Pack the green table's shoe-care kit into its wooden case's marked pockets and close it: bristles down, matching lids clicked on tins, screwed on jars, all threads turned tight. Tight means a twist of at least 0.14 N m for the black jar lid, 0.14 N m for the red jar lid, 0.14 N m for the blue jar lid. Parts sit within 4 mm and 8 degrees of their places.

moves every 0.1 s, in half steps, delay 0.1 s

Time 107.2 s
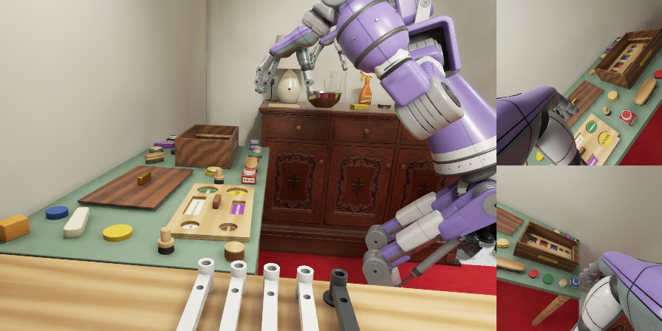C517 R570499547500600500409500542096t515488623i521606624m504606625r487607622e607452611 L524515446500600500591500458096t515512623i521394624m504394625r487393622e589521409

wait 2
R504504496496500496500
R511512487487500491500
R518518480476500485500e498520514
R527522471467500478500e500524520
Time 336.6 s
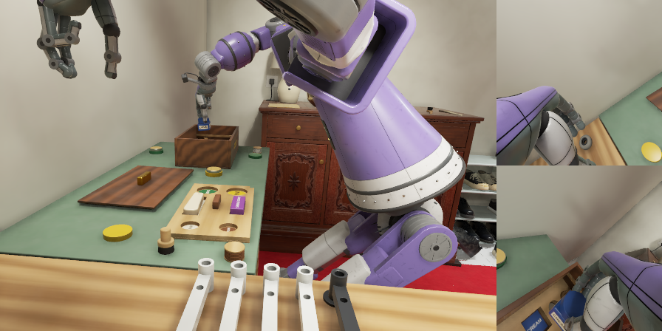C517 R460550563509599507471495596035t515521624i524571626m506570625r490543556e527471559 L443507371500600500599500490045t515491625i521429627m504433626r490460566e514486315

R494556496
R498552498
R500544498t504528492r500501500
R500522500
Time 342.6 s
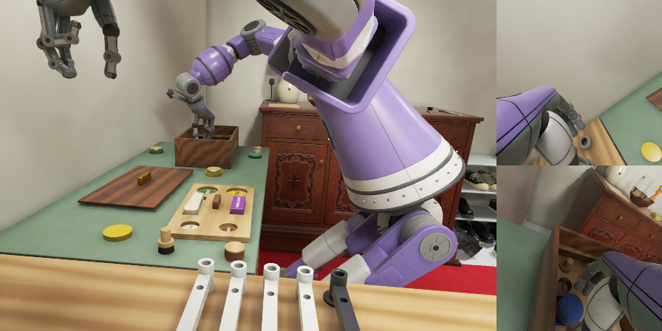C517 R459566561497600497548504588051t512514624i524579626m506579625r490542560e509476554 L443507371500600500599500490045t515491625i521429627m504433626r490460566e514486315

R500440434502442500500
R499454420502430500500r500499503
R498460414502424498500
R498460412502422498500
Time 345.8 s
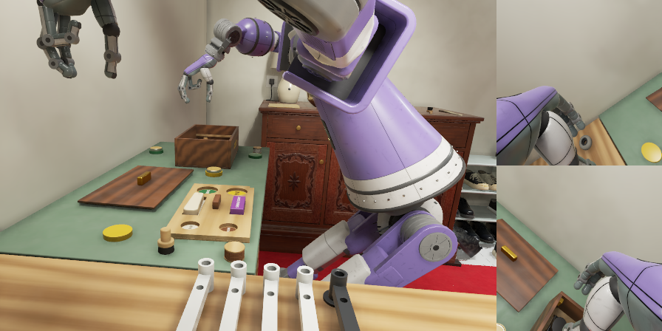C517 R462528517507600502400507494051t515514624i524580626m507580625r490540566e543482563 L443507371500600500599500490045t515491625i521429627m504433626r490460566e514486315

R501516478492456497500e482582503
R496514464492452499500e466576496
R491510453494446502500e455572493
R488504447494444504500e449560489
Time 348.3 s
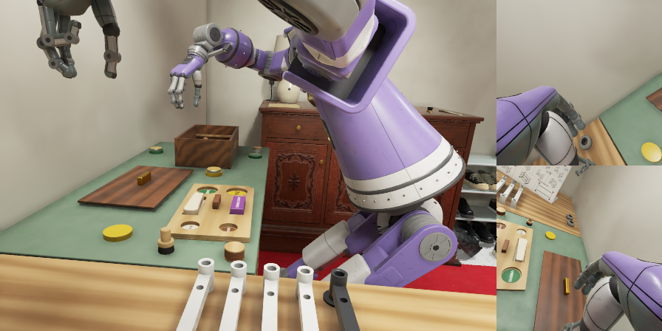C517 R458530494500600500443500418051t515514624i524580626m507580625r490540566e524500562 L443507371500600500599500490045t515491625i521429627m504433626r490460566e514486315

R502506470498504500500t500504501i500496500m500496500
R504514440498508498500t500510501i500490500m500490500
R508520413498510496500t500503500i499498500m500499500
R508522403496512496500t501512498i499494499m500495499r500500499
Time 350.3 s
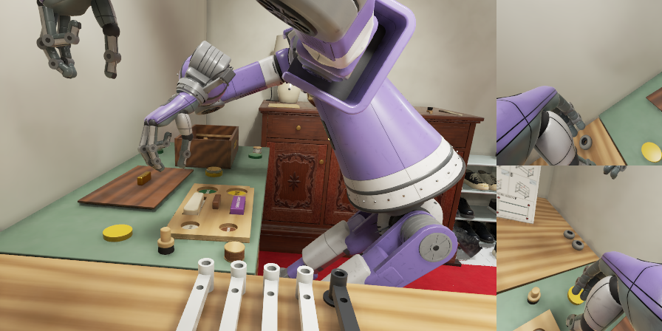C517 R465551400508599485414500449029t515525624i524569625m507569625r490540566e471525492 L443507371500600500599500490045t515491625i521429627m504433626r490460566e514486315

R507520417496512498500e495472426
R506514435496508498500e490460447
R502508464e492470470
hold
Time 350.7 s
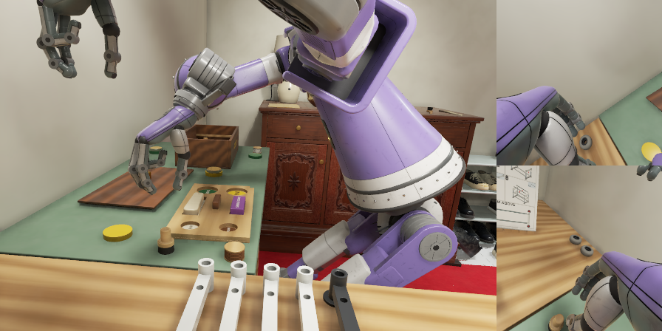C517 R467555382509598482410500457029t515525624i524569625m507569625r490540566e470521475 L443507371500600500599500490045t515491625i521429627m504433626r490460566e514486315

hold
hold
R500528502
R502556502
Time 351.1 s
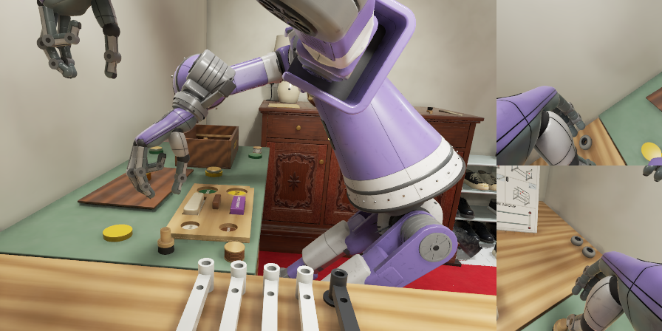C517 R467555380509598481410500457029t515525624i524569625m507569625r490540566e470519474 L443507371500600500599500490045t515491625i521429627m504433626r490460566e514487315

R502568502
R500568502
R500560502e522550507
R500550502
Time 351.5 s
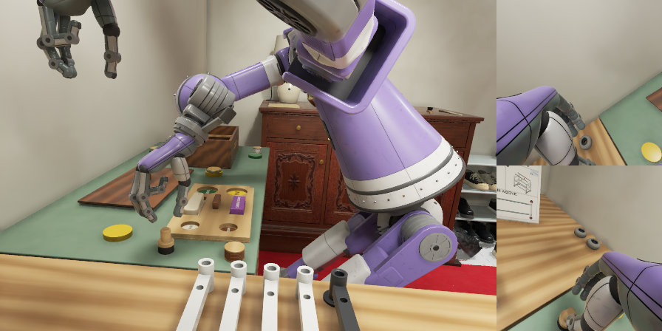C517 R467568381509598481410500457029t515525624i524569625m507569625r490540566e472526476 L443507371500600500599500490045t515491625i521429627m504433626r490460566e514487315

R500528500
R500510500
hold
hold
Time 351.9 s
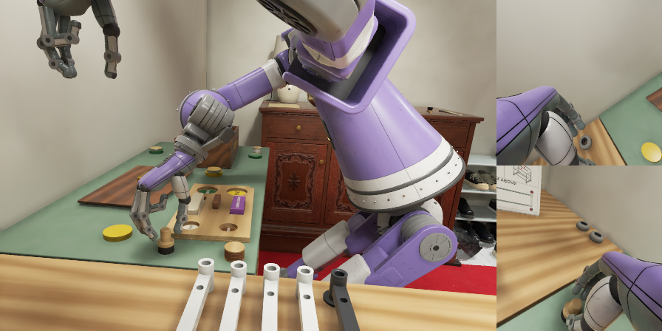C517 R467575381509598481410500457029t515525624i524569625m507569625r490540566e475532476 L443507371500600500599500490045t515491625i521429627m504433626r490460566e514487315

Rt500505500i500494500m500494500
Rt500510500i500490500m500490500
Rt501504499i499498499m500498499
Rt500499500i500498500m500499500
Rt500502500i500497500m500497500
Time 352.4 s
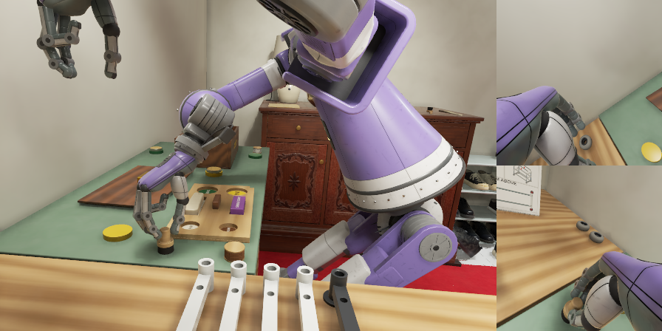C517 R467575381509598481410500457016t515532624i524563625m507563625r490540566e475532476 L443507371500600500599500490045t515491625i521429627m504433626r490460566e514487315

Rt500502501i500496501
Rt500503501i500497500
Rt500501500m500499500
Rt501505498i499497499m500498499r500500499
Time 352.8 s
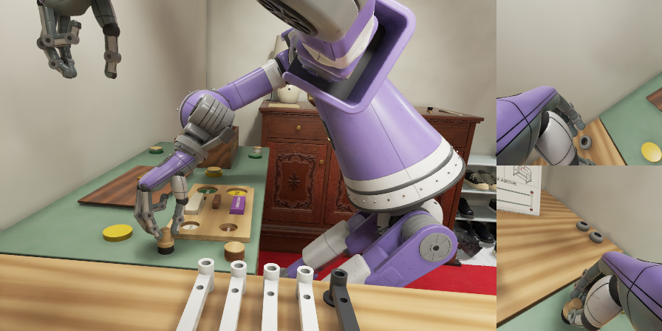C517 R467575381509598481410500457013t515532625i524560626m507560625r490540566e475532476 L443507371500600500599500490045t515491625i521429627m504433626r490460566e514487315

Rt501509497i499495498m499496498r500500497
Rt501511497i499494498m499495498
R500496500r500500497
R500470502t501510497i499494498m500495498r500500497
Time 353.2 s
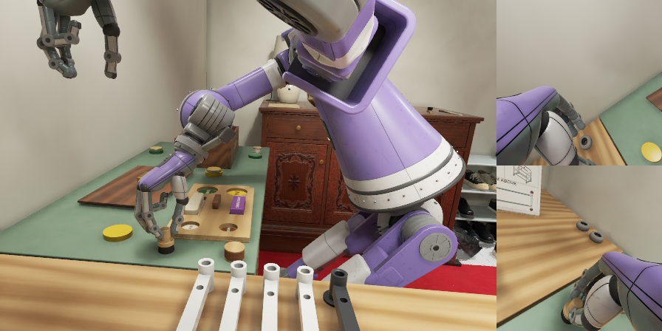C517 R467574381509598481410500457010t515533624i524559625m506558625r490540563e475532476 L443507371500600500599500490045t515491625i521429627m504433626r490460566e514487315

R497440508500502500500
R490424533500506502500r500500497
R482424559502512502500e475454542
R475448584502518502500r500501497e478458566
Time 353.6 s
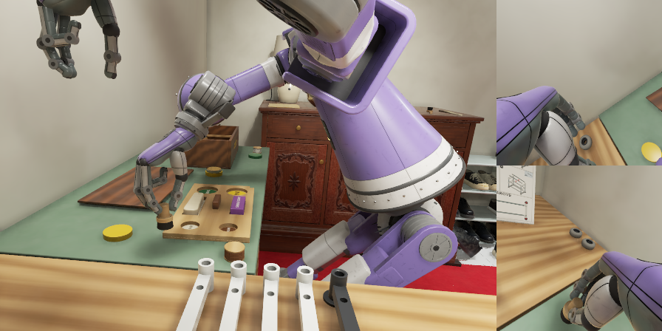C517 R466562385508598480409499459010t515534624i524559625m506558625r490540560e473528478 L443507370500600500599500490045t515491625i521429627m504433626r490460566e514487315

R469468600502520502500e489474581
R467486606502520500500e500490588
R467488608502522500500t500510497r500501498e506492592
R467488610502522502500e514492591
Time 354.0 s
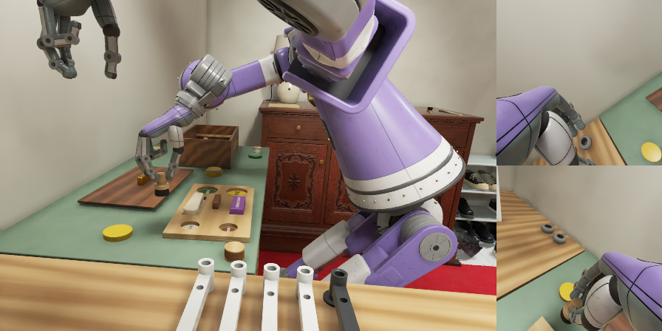C517 R460556406504598480404498473010t515534624i524559625m506558625r490541557e470522494 L443508371500600500599500490045t515491625i521429627m504433626r490460566e514486315

R467488608502522502500e520490591
R467490608504522500500e524486589
R467488606504522500500e528482588
R467488606502522502500e534482588
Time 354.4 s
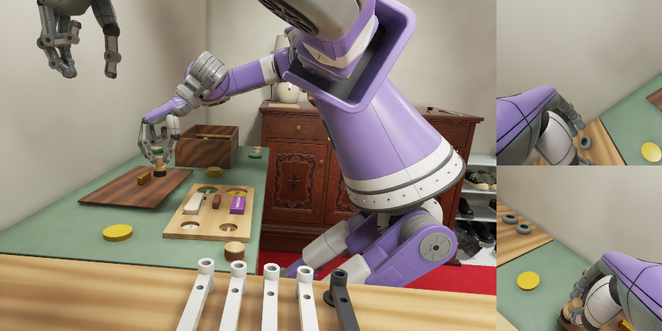C517 R453553428500598482401498488010t515534624i524559625m506558625r490542556e474520513 L443507371500600500599500490045t515491625i521429627m504433626r490460566e514486315

R467488606502520502500e540482586
R469488606502520502500e545482581
R473488608502522502500e551478577
R477488610502522502500
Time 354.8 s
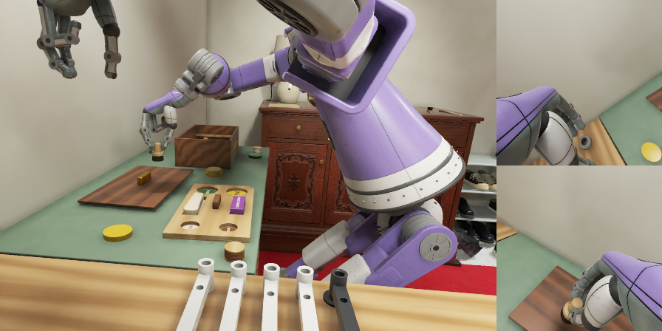C517 R447551451496598483400496503010t515534624i524559625m506558625r490542556e483517531 L443507371500600500599500490045t515491625i521429627m504433626r490460566e514487315

R483488609502522502500
R489488611502522502500
R495488613502520500500
R503488612504518500500e578466561
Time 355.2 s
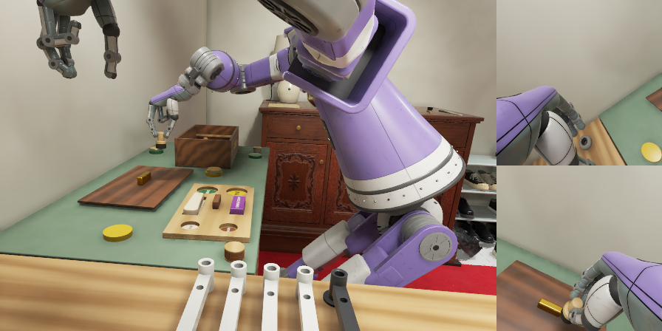C517 R444548474492598485402495519010t515534624i524559625m506558625r490542556e496512546 L443507371500600500599500490045t515491625i521429627m504433626r490460566e514486315

R509490612504520500500e582464555
R513490607502520500500e588464550
R517488609502520500500
R519488609504518500500
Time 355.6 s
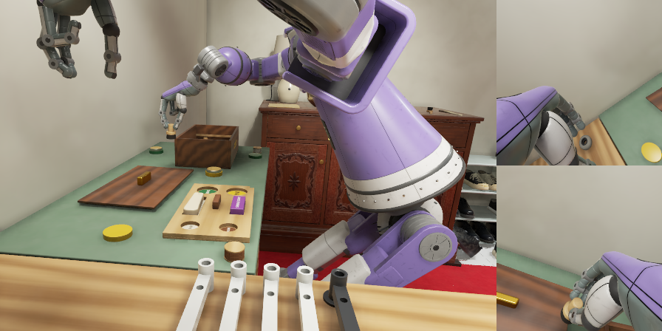C517 R446546497490599488406494532010t515534624i524559625m506558625r490542556e514505558 L443507371500600500599500490045t515491625i521429627m504433626r490460566e514486315

R519488611504518500500
R519490609502520500500
R519490611502520502500
R519490609502518502500
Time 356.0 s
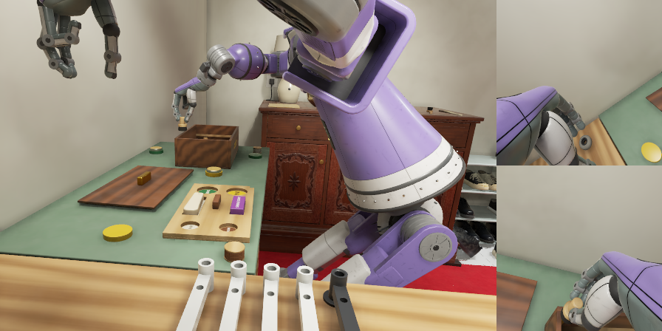C517 R451543524488599491412493547010t515534624i524559625m506558625r490542556e538497564 L443507371500600500599500490045t515491625i521429627m504433626r490460566e514486315

R519488611502518500500
R519488611502520500500
R519488611504520502500
R519492609504520502500
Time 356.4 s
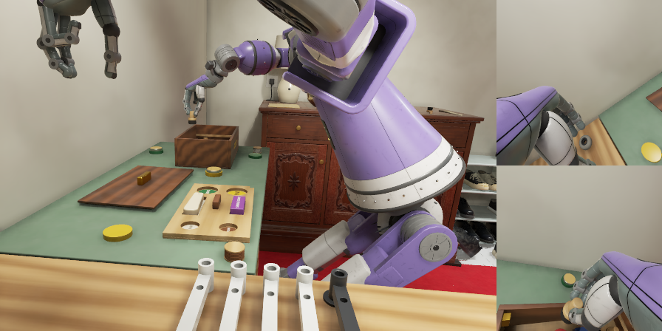C517 R454541544487599494418492557010t515534624i524559625m506558625r490542556e549492564 L443507371500600500599500490045t515491625i521429627m504433626r490460566e514486315

R521496609502520500500e540486493
R519510599502520500500e532496496
R514524583502518500500
R510540557502512500500
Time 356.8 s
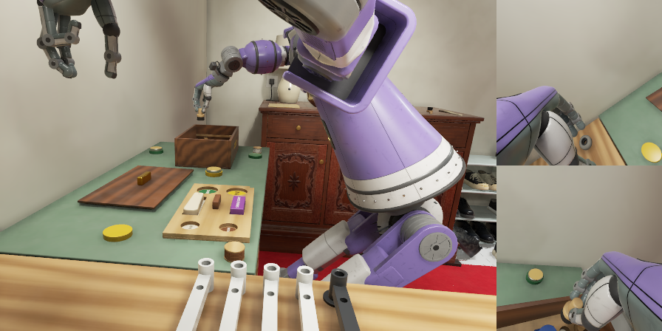C517 R458542565486599497426491567010t515534624i524559625m506558625r490542556e558488563 L443507371500600500599500490045t515491625i521429627m504433626r490460566e514486315

R507550540
R503556522
R501558512
R500558504
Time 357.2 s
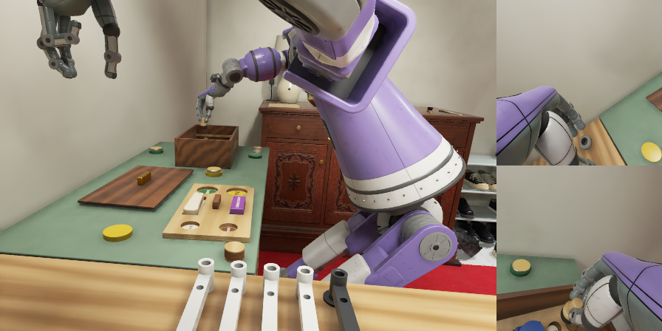C517 R460552573486599498429491570010t515534624i524559625m506558625r490542556e558488563 L443507371500600500599500490045t515491625i521429627m504433626r490460566e514486315

R500560500
R502556500
R500550500
R500530498
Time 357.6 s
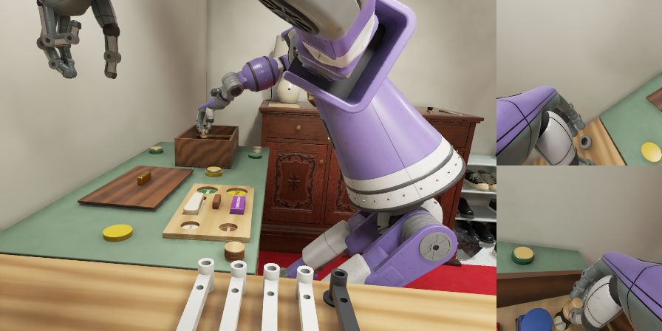C517 R460565573486599499429491570010t515534624i524559625m506558625r490542556e554491563 L443507371500600500599500490045t515491625i521429627m504433626r490460566e514486315

R500512498t501510497m500496499r500501500
hold
hold
R498504500502498500500
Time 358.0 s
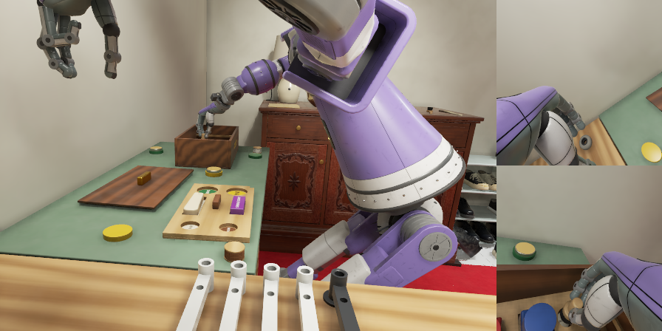C517 R460567573486599499429491570010t515534624i524559625m506559625r490543556e553491563 L443507371500600500599500490045t515491625i521429627m504433626r490460566e514486315

R498508498506498500500
R500510498
R500508498
hold
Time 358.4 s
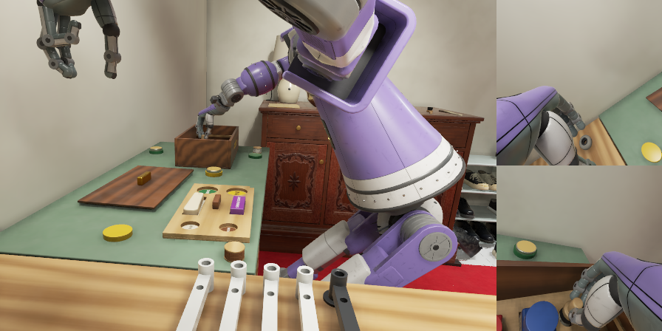C517 R459569573486599501428489569010t515534624i524559625m506559625r490543556e552492564 L443507371500600500599500490045t515491625i521429627m504433626r490460566e514486315

R500502498
R500500496
R500500494
R500502496
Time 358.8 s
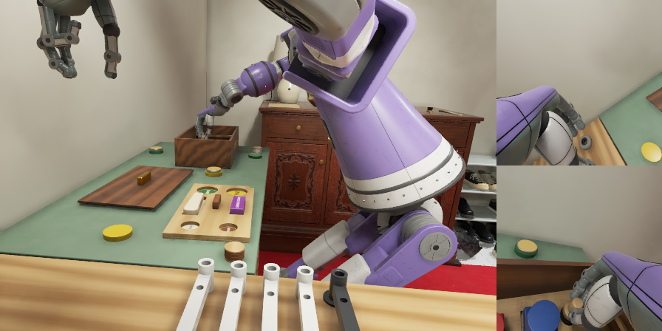C517 R459569572486599501428489569010t515534624i524559625m506559625r490543556e552492564 L443507371500600500599500490045t515491625i521429627m504433626r490460566e514486315

hold
R500504500496500500500
R500506504492500501500
R500506506488500499500
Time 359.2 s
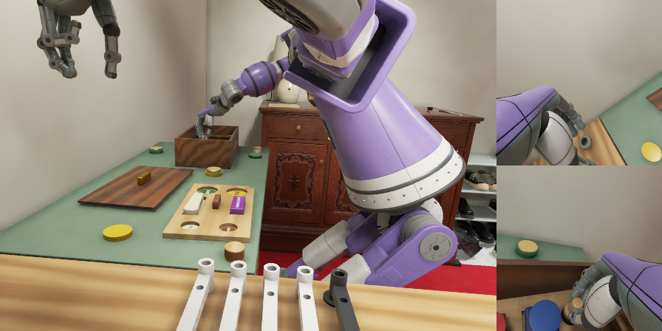C517 R459569572486599500429490569010t515534624i524559625m506559625r490543556e552492564 L443507371500600500599500490045t515491625i521429627m504433626r490460566e514486315

R501506508486500499500
R501506508484500499500
R499502510486500501500
hold
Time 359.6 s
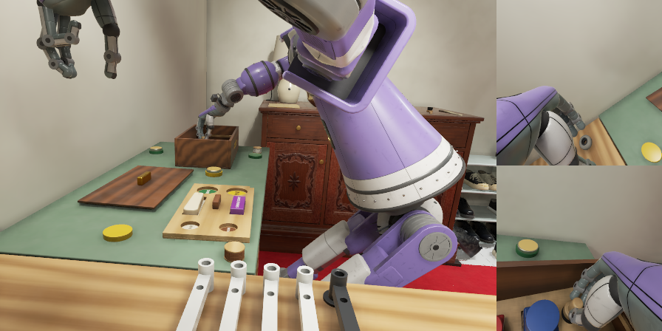C517 R459570573486598490429497570010t515534624i524559625m506559625r490543556e552492564 L443507371500600500599500490045t515491625i521429627m504433626r490460566e514486315

R500498504496500502500
hold
R500500500
hold
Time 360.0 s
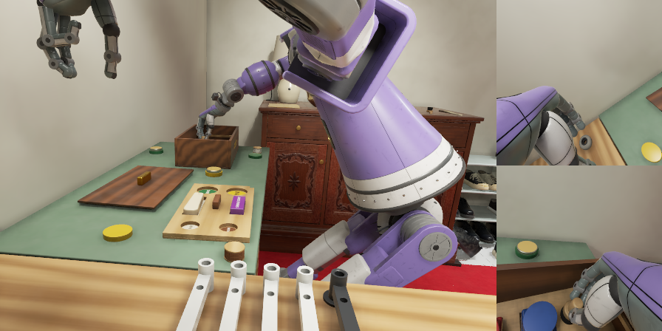C517 R459570574485598487429498570010t515534624i524559625m506559625r490543556e553491564 L443507371500600500599500490045t515491625i521429627m504433626r490460566e514486315

R500506500
R500512500
R500516500
R500514500
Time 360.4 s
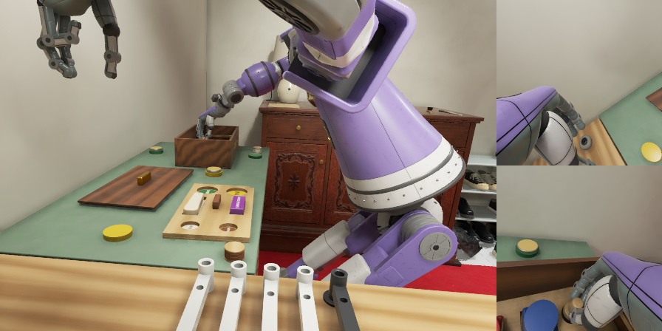C517 R459571574485598487428498570010t515534624i524559625m506559625r490543556e552492564 L443507371500600500599500490045t515491625i521429627m504433626r490460566e514486315

R500508500
hold
hold
Rt501505499i499497499m500497499
R500500500500498500500t501500500i500499500m500499500
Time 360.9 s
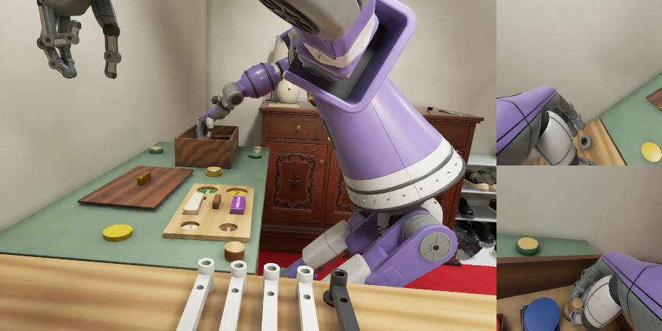C517 R459573574485598487429498570010t515534624i524559625m506559625r490543556e552492564 L443507371500600500599500490045t515491625i521429627m504433626r490460566e514486315

Rt500499500i500501500m500501500
R500500502500500500500t500499500i500502500m500502500
R500498500500502500500t500498500i500503500m500503500
R500492500t500498500i500503500m500503500
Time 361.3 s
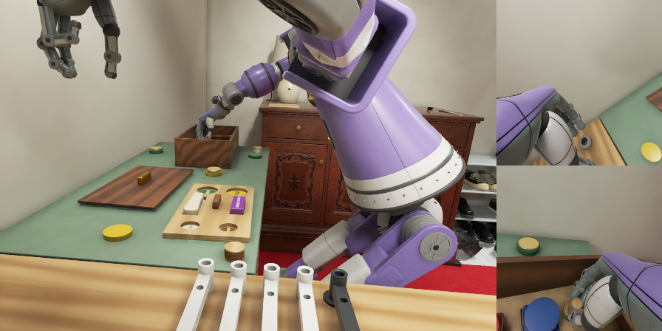C517 R459573574485598487428498569013t515532624i524560625m506560626r490543556e552492564 L443507371500600500599500490045t515491625i521429627m504433626r490460566e514486315

R500468498t500495500i500506500m500507500r500499504
R502440496t500496500r500497506
R505418480500494500500r500497507e532482494
R507414459502482500500r500499505e540486493
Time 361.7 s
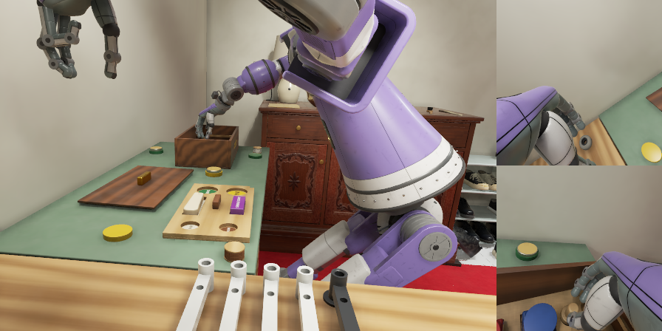C517 R459566574485598487429498570024t515527624i524566625m506566626r490541559e554490563 L443507371500600500599500490045t515491625i521429627m504433626r490460566e514486315

R510434439502456500500r500500504e536482492 Le498504500
R513458427502432500500e532480492
R518486413504420500500
R518492403504418504500r500500501
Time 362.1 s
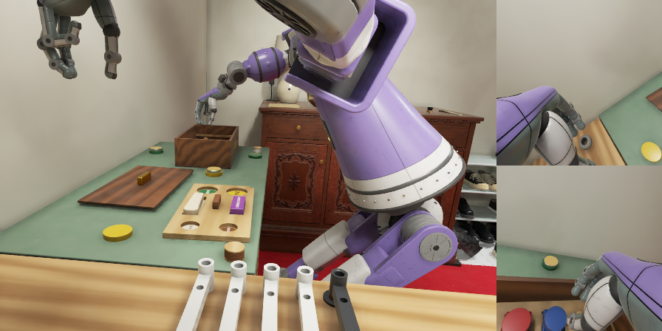C517 R462553562490598485412498547026t515527624i524567625m506568626r490540565e561487562 L443508371501600500599499490045t515491625i521429627m504433626r490460566e514487315

R519500397504418502500
R517500395502418502500
R517502391502418502500
R519502393504418502500
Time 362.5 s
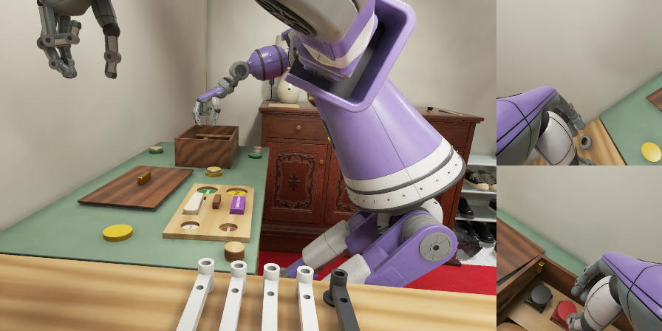C517 R466552538498599485402495483026t515527624i524567625m506568626r490540566e561486562 L443507371500600500599500490045t515491625i521429627m504433626r490460566e514487315

R519502391504418502500
R519502393502418500500
R519502391502416500500
R519500391504416500500
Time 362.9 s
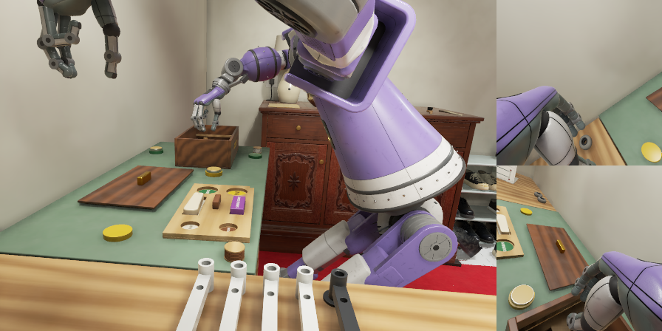C517 R470552516504599489428496431026t515527624i524567625m506568626r490540566e550492564 L443507371500600500599500490045t515491625i521429627m504433626r490460566e514487315

R521500392502420502500
R521500392500420502500
R521502390498418502500e385540484
R519502393496418502500e378540472
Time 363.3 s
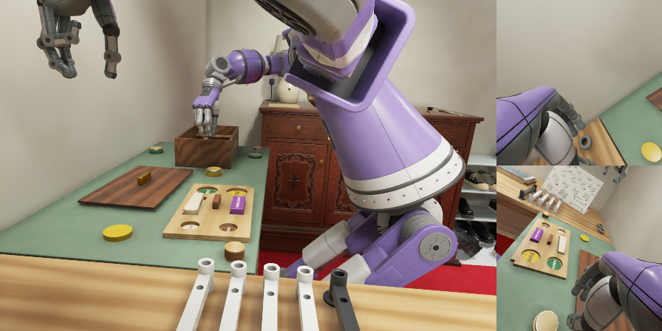C517 R475552494508600495479496402026t515526624i524567625m506568626r490540566e529501563 L443507371500600500599500490045t515491625i521429627m504433626r490460566e514487315

R519500397496422504500
R523500392496418502500
R521500394496420502500
R521500392496418502500
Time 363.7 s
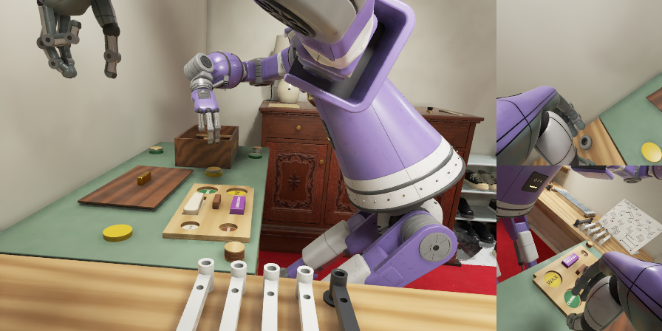C517 R478552475507600497529495405026t515526624i524567625m506568626r490540566e510507556 L443507371500600500599500490045t515491625i521429627m504433626r490460566e513487315

R521500392496420504500e376522390
R523498390496418504500e383514371
R523500392496420504500e398510358
R523500394496420504500e416508347
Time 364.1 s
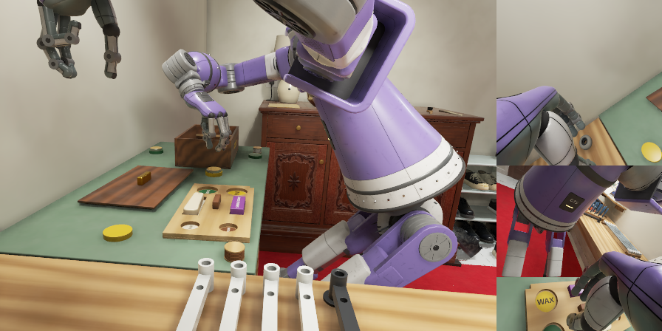C517 R483552449506600499583494444026t515526624i524567625m506568626r490540566e478513525 L443507371500600500599500490045t515491625i521429627m504433626r490460566e513487315

R520506404498424504500e438504350
R518512415498428504500e457502359
R512530443498456502500e482512411
R506542472e497520460
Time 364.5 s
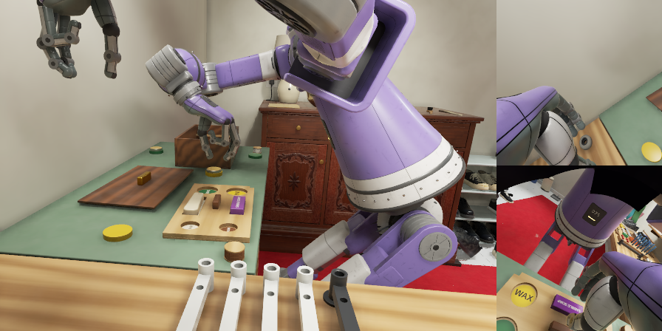C517 R486553432504600500599496489026t515526624i524567625m506568626r490540566e469514502 L443507371500600500599500490045t515491625i521429627m504433626r490460566e514487315

R501532492498498500500
hold
hold
hold
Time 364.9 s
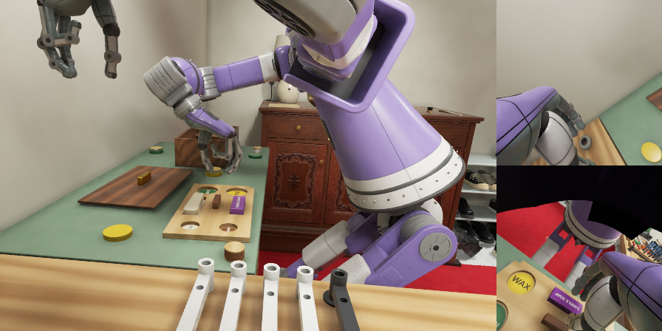C517 R487559428504600500600496496026t515526624i524567625m506568626r490540566e469516497 L443507371500600500599500490045t515491625i521429627m504433626r490460566e513487315

R498520500500502500500m500499500
R494540498t501505499i499497499m500497499r500500499
R494548498500502500500t500501500i500499500m500499500r500501500
R496546498t501505499i499497499m500497499r500500499
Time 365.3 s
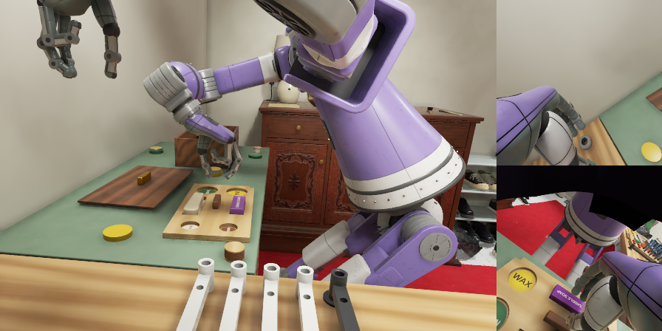C517 R487563428504600500600496496024t515527624i524567625m506567625r490540566e469519497 L443507371500600500599500490045t515491625i521429627m504433626r490460566e514487315

R500546500t500498500i500501500m500501500r500500501
R500546500
R500542500t500497501
R500538500t500499501e504510498
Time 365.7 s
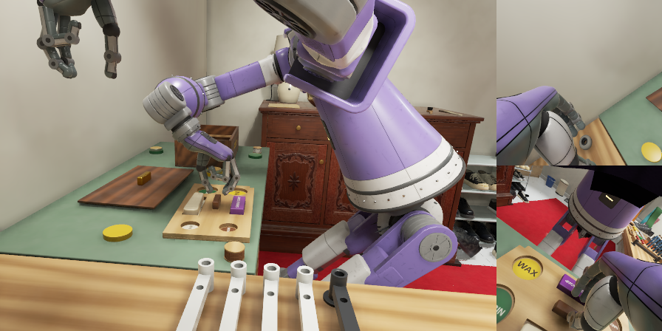C517 R486574428504600500600496495023t515528624i524566625m506566625r490540566e472525497 L443507371500600500599500490045t515491625i521429627m504433626r490460566e514487315

R500522500e502504498
Rm500499500
hold
R500500500
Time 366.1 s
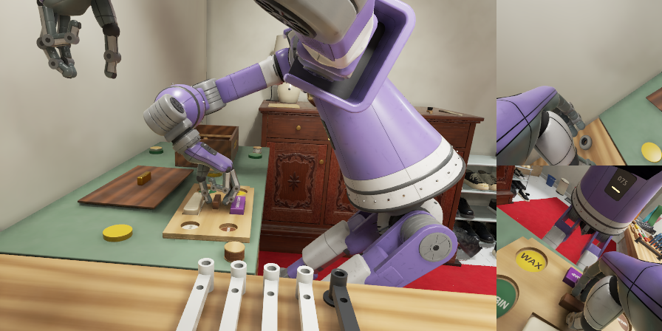C517 R486578428504600500600496495024t515527625i524566625m506566625r490540566e472525497 L443507371500600500599500490045t515491625i521429627m504433626r490460566e514487315

Rt500504500i500499501m500498500
Rt500506500i500497501m500495500
R500500500500498500500i500496500
R500500500500500500500t500505500i500494500m500495500
Rt500501500i500494500m500495500
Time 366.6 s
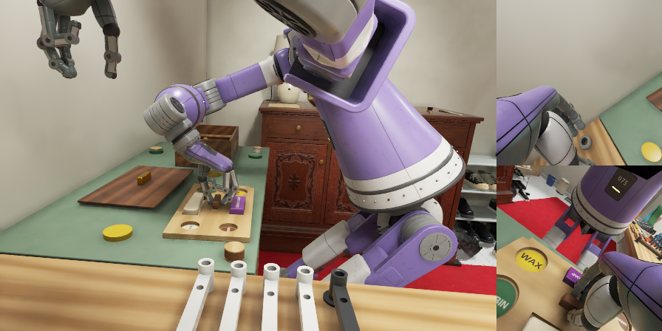C517 R486578428504600500600496496016t515532625i524564626m506562625r490540566e472525497 L443507371500600500599500490045t515491625i521429627m504433626r490460566e514487315

Ri500494500m500495500
Ri500493500m500500499
Rt500507498i500497499m500498499r500500499
Rt501517495i499494497m500494497r500500497
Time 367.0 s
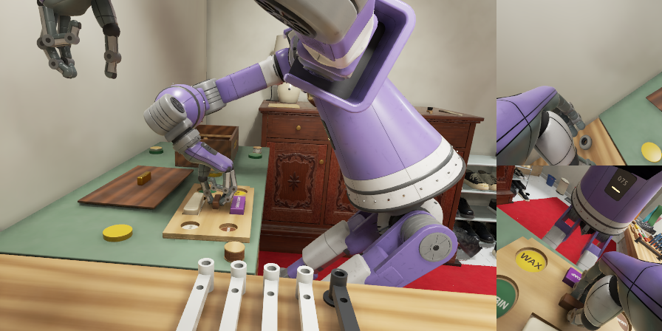C517 R486578428504600500600496495012t515531625i524558626m506559626r490540566e472525497 L443507371500600500599500490045t515491625i521429627m504433626r490460566e514487315

Rt503526490i497489494m499489495
Rt503527489i497487494m499488494r500500497
Rr500500497
Rr500500497
